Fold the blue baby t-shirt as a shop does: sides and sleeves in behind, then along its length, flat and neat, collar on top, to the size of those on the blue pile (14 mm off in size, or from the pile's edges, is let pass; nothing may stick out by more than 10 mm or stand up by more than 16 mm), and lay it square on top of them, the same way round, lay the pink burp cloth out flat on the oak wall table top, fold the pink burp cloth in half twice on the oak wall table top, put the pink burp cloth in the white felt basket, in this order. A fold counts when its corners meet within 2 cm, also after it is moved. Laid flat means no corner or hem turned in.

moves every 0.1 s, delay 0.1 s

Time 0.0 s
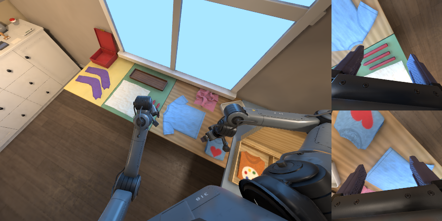C567 R568681283500600500409500459094e638592275 L474668308500600500409500459094e458643224 E475567

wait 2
Le494499502
Le490498504
hold
Le495499502
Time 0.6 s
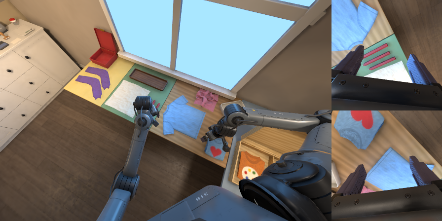C567 R568681283500600500409500459094e638592275 L474668308500600500409500459094e456642225 E475567

hold
hold
hold
hold
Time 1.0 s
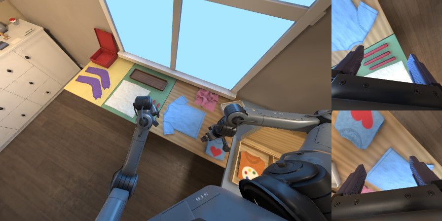C567 R568681283500600500409500459094e638592275 L474668308500600500409500459094e455642226 E475567

B501501497
B503503491
B507505483
B510507475
B513509467
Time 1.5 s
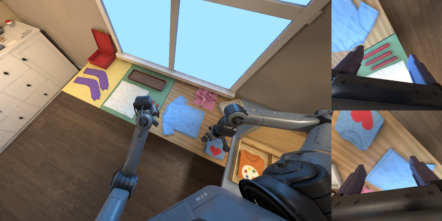C567 R572679282500600500408500460094e642590273 L478667309500600500408500460094e457640228 E475567

B516511459
B519513452
B522514446
B524515440
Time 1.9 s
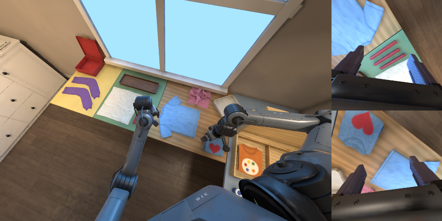C567 R573680278500600500408500460094e642591269 L479668305500600500408500460094e458641222 E475567

B526517434
B528518430
B530519426
B531520424
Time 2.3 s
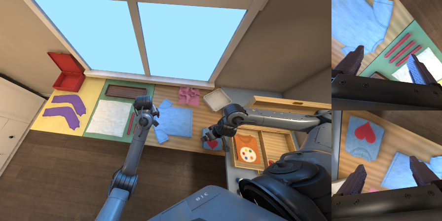C566 R568679283500600500408500461094e638590273 L475667311500600500408500461094e453641229 E475567

B532520421
B532520420
B532521419
B532521419
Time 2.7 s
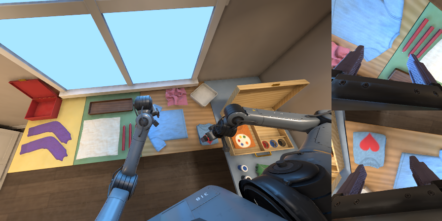C566 R571677283500600500409500459094e641588275 L477664310500600500409500459094e457638227 E475567

B532520420
B532519423
B531519426
B528519429
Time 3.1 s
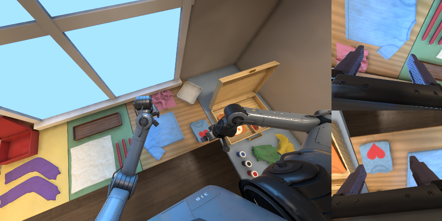C566 R570678282500600500408500461094e640589272 L477666310500600500408500461094e455639228 E475567

B526517433
B525516438
B523515444
B520513450
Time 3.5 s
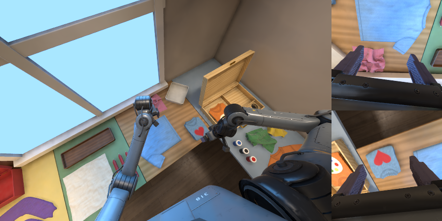C566 R569681284500600500408500461094e639592275 L476668311500600500408500460094e455642229 E475567

B517511457
B513510464
B510508472
B508506480
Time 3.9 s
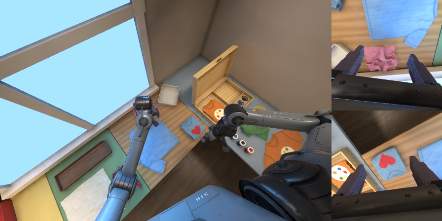C566 R572679282500600500409500460094e642590273 L478666308500600500409500459094e458640225 E475567

B505503488
hold
hold
hold
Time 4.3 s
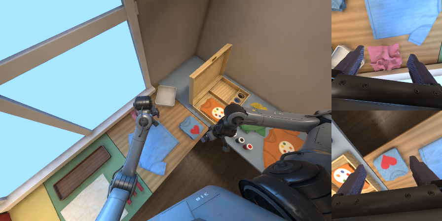C567 R569679284500600500409500458094e639591276 L475667308500600500409500458094e456641225 E475567

hold
hold
hold
R498502500500497500500 L501503496500502500500
R495504500500495500496 L502505492500503500496
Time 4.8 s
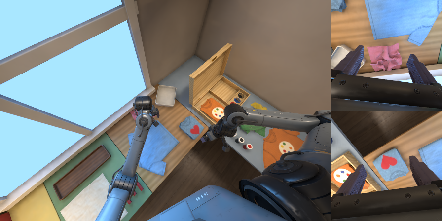C567 R569679284500600500409500458094e639591277 L475667308500600500409500458094e456641226 E475567

R494506499500493500500e495507504 L502507490500504500500
R493507499500492500493e494507505 L502509489500505500493e505507486
R493507501500491500500e493509505 L503509488500506500500e506508484
R492508499500491500497e493509506 L504510486500506500500e505507484
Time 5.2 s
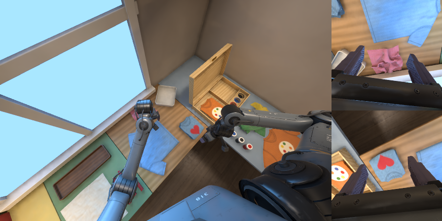C567 R566682284500600500414500449087e637594278 L475670304500600500407500464087e457643221 E475567

R491508500500490500500e492508507 L503511485500507500497
R490508500500489500497e491508508 L503511484500507500494
R489509500500488500500e490509508 L504512483500507500500e506507481
R489510500500487500496e490509508 L504513482500508500496e509507479
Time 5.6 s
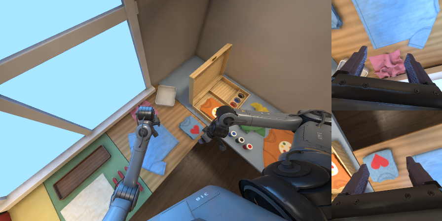C567 R562685284500600500423500436081e633598281 L477674298500600500404500474081e458646214 E475567

R489511499500487500500e489508508 L505514481500509500500e506506479
R489511500500487500496e489508508 L504515481500509500496e504505479
R488511500500486500500e489511506 L504515480500509500500e505505478
R487512500500485500496e488513505 L505515479500509500496
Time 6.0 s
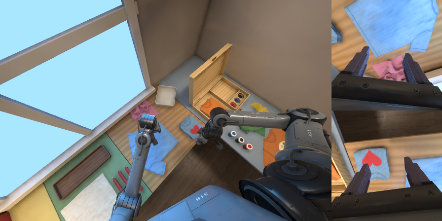C567 R557691284500600500439500420073e627603285 L479682289500600500401500488073e461650201 E475567

R487512499500485500500e487511506 L505515478500509500500
R486512500500485500495e487508509 L505516479500510500495
R487512500500485500500 L505516479499510500500
R487512500500484500496 L505516478499510500496
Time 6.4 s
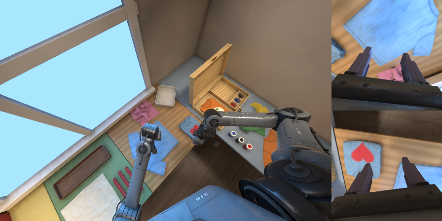C567 R552696283500600500457500410064e622607287 L481688280500600500400500501064e461651194 E475567

R486513499500484500500 L505516477500510500500
R486513500500484500496 L505517477500510500496
R486513500500484500500 L505516478500510500500
R487512500500485500495 L505516478500510499495
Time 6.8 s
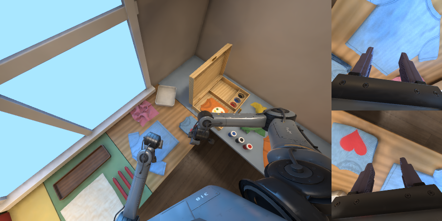C567 R546701283500600500481500402056e616612289 L483695270500600500401500517056e459652184 E475567

R487512499500485500500 L505517477500510499500
R487513499500484500496 L506517477500510500496
R486513500500484500500 L505516478500510500500
R486512501500485501496 L505515478500510500496
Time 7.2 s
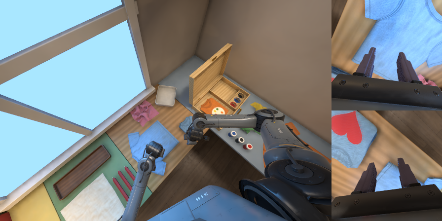C567 R540707283501600500505500400047e610617289 L486702260500600500405500532047e456651175 E475567

R487511500500485501500 L505515479500510500500
R488511499500485500496 L505516479500510500496
R488511500500486500500 L504515480500509500500
R488511500500487500497 L504514481500508500497
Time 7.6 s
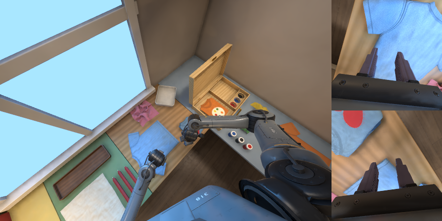C567 R533713283500600500531500405039e603621290 L488710249500600500412500548039e450650167 E475567

R489511500501487500500 L505514481500508500500
R489510500501487500496 L504513482500509500496
R489510500500488500500 L503512483500508500500
R490509500500489500500 L503512484500507500500
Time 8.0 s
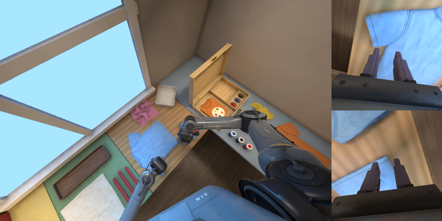C567 R529717283500600500547500412032e599623291 L490715242500600500418499557032e445649165 E475567

R491508500500490500500 L504511485499507499500
R492508499500490500496 L504510486499506499496
R493507500500491500500 L503509487500506500500
R493506500500492500500 L502508488500505500500
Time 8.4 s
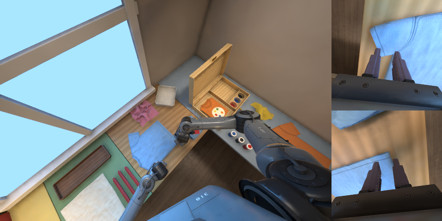C567 R525721283500600500561500421028e594625291 L492720235500600500424500566028e441648163 E475567

R493505500500493500500 L502507491500504500500
R495505500500494500500 L502506491500504500500
R497503500 L501504495
R499501500500499500497 L500501499500501500497
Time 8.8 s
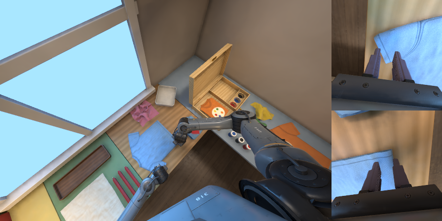C567 R522724283500600500569500428028e591626292 L493723231500600500429500571028e437647164 E475567

R501500500500500500497 L501500500500500500497
hold
L500500500
R500500500500500500497
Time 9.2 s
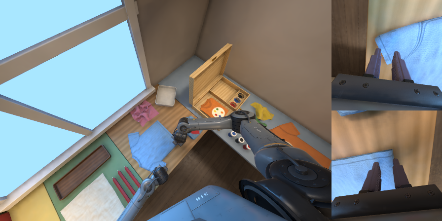C567 R522724283500600500570500429027e591626292 L493724230500600500430500571025e436647164 E475567

hold
hold
R499504500 L500504500
R499509499 L501509500
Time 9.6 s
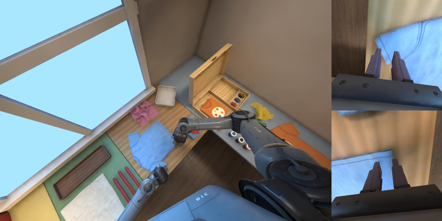C567 R522724283500600500570500429025e591626292 L493724231500600500430500571025e436647164 E475567

R499513498 L501513501
R498515499 L501515501
R498516499 L501516500
R498515499 L501516500
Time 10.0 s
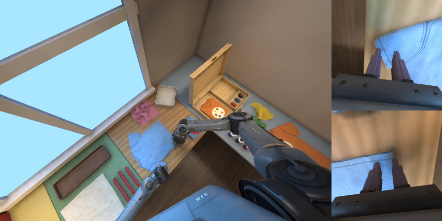C567 R521731282500600500570500429025e589628290 L493731231500600500430500571025e436647167 E475567

R499513499 L501513500
R499511499 L501510500
L500506500
R500501500
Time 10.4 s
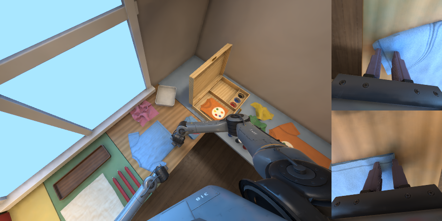C567 R520736282501600500570500429025e587630289 L494736231500600500430500571025e436648169 E475567

R500500501
hold
L500500500
R500501500 L500501500
R500502500 L500502500
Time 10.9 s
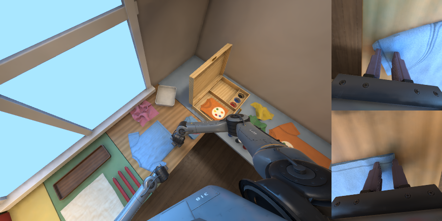C567 R520736282500600500570500429025e587630289 L494736231500600500430500571025e436648169 E475567

R500502500 L500502500
R500502500 L500503500
R500502500 L500503500
R500502500 L500503500
